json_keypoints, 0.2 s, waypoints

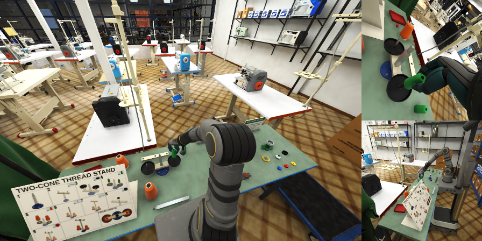R 446 10 162, -1 2 -100, 78 62 0, 18, tips 12 22 104, 18 54 105, 3 52 105. Base. Camera 19 128 775, 72 -27 -64, -36 -93 0
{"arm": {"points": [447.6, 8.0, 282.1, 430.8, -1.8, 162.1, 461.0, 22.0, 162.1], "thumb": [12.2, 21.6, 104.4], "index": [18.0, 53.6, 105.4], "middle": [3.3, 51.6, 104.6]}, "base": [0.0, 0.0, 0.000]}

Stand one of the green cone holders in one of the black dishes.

{"arm": {"points": [447.6, 8.0, 268.1, 436.3, 2.6, 148.1, 455.5, 17.7, 148.1], "thumb": [16.2, 44.6, 96.4], "index": [16.9, 37.5, 99.6], "middle": [3.7, 45.2, 101.9]}, "base": [-0.1, -0.6, 0.000]}
